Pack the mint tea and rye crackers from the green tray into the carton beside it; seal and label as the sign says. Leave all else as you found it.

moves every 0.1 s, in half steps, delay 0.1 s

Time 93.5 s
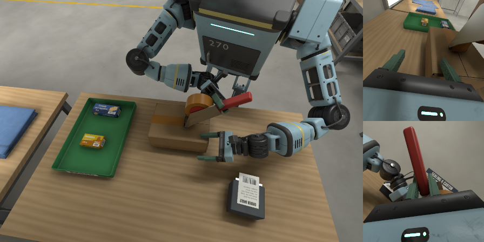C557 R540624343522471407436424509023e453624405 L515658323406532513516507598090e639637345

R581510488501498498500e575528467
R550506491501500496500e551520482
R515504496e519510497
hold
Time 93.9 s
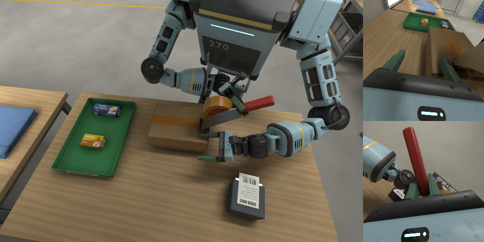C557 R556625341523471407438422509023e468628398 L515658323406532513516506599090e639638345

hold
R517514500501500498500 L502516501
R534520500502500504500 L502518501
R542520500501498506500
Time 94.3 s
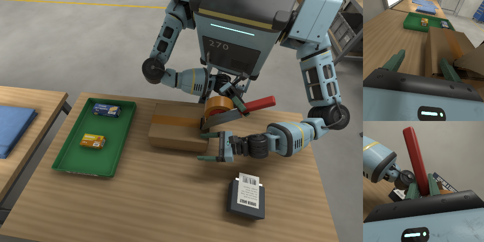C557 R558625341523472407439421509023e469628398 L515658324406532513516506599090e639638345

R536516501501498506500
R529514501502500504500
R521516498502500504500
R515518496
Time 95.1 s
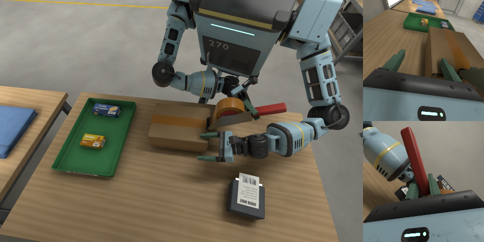C557 R569632341527477407449414507025e478631395 L515659324406532513516506599090e639638345

R494524498500500497500
R494518498501500496500e499504502
hold
hold
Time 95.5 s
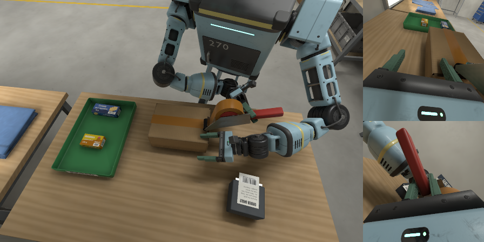C557 R568636341528478406452413507026e478631395 L515659324406532513516506599090e639638345

hold
R492492501
R489480502
R488474504499500494500
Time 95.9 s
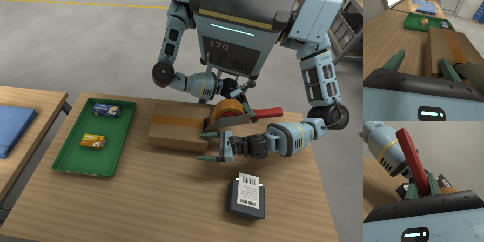C557 R568635341528478407451413506026e477630395 L515659324406532513516506599090e639638345

R488472504
R489478502499500494500
R493482500
R496490499
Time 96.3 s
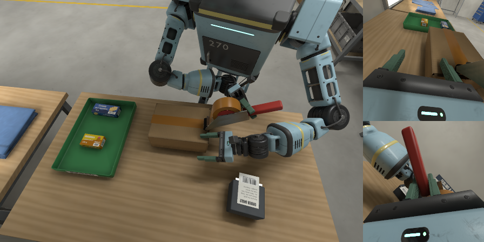C557 R565629342527477407448415506023e474628395 L515659324406532513516506599090e639638345

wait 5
R500502500
hold
hold
hold
R502502501499500494500
R508502503500500493500
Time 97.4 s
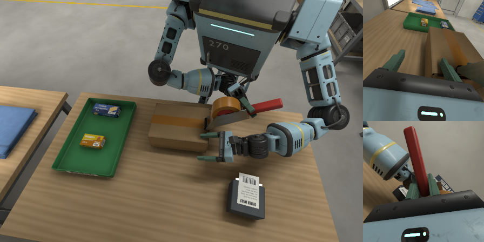C557 R565629342527476407449414507022e474628395 L515659324406532513516506599090e639638345

R510502502
R513500499
R514498498
R515500496500500497500
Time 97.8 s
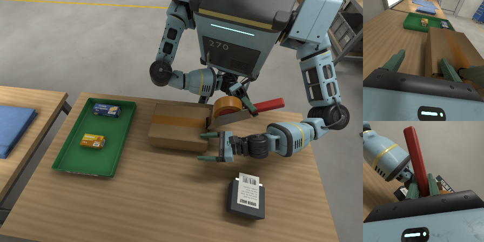C557 R568628343527476407448415506022e477629395 L515659324406532513516506599090e639638345

R512506496
R511510498498500499500
R506516499
R500518497500500503500
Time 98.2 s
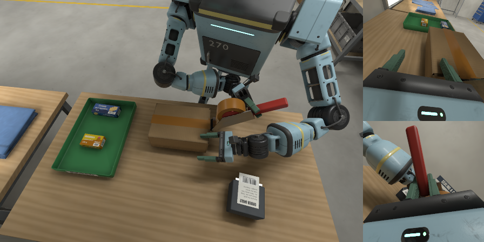C557 R571630343526475407445417507022e480632395 L515659324406532513516506599090e639638345

R494516498501500508500
R493512500500500510500
R496510499501500508500
R495510497501502508500e498490496
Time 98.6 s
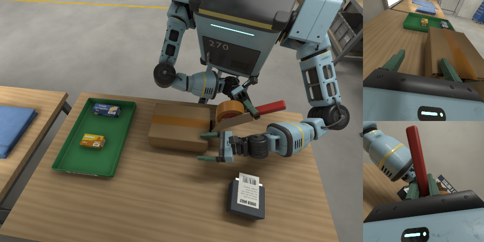C557 R570633343527476407447415506022e479632396 L515659324406532513516506599090e639638345

hold
hold
hold
R491514499499500504500
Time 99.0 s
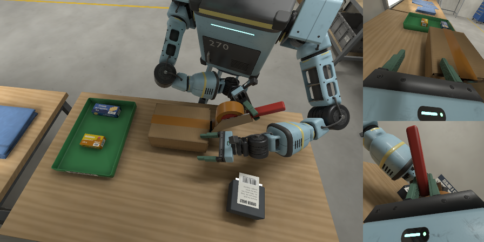C557 R570634343527476407448415506022e479631395 L515659323406532513516506599090e639638345

R488528499500500503500
R491532499
R491526499500502503500
R481506499499502494500
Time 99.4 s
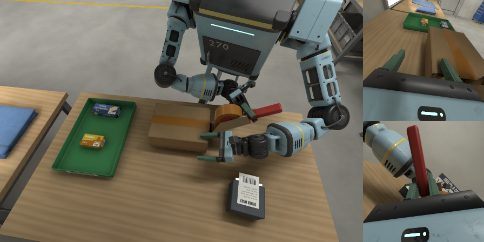C557 R569639343527476407446416507022e479635397 L515659323406532513516506599090e639638345

R470482501497500483500
R464470502496500478500
R463470504496500478500
R463472504496500475500
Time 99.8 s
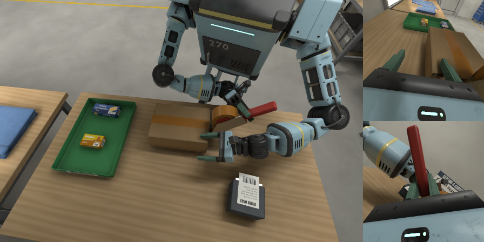C557 R563636343522470407434426508022e475636400 L515659323406532513516506599090e639638345

R463474504496500475500e479500510
R463476504496500475500e480500508
R467478502497500476500e483502510
R494476498498500486500e502502501
